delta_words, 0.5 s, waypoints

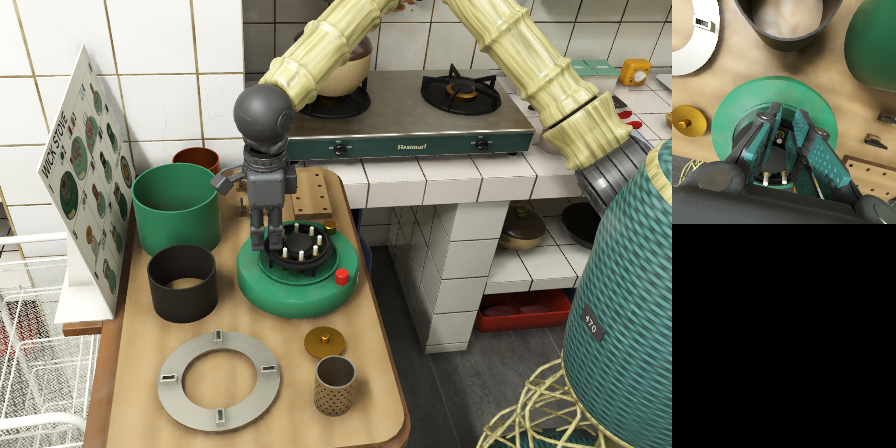R -77 687 806, 1 100 0, -16 0 99, 17. Camera 800, 4 63 78, 100 -6 0

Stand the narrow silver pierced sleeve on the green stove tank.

R right 24 up 26 near 47 tipaway 0
